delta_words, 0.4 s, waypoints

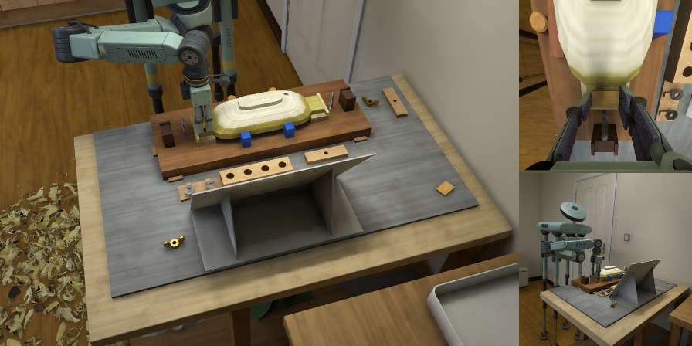R -154 1013 1018, 0 100 0, 28 0 -96, 43. Base. Camera 1120, 1 78 63, 100 -1 0

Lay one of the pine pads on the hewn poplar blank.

R down 1 tipaway 0 open 15
